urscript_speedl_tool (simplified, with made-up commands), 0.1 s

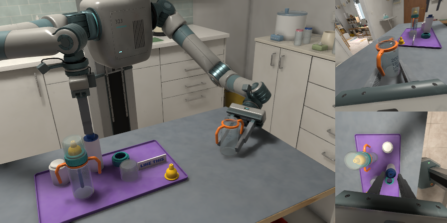R -258 403 763, 1 100 0, -30 0 95, 47. L 184 530 829, -56 41 -72, -79 0 62, 57. Base. Camera 563, -2 43 90, 100 4 0

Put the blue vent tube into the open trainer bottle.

right: speedl(in_tool([0.000, 0.000, 0.000, 0.00, 0.00, 0.00]), a=5)
right: rq_move(161)
left: speedl(in_tool([0.000, 0.000, 0.000, 0.00, 0.00, 0.00]), a=5)
left: rq_move(150)
set_base([0.000, 0.000, 0.00])
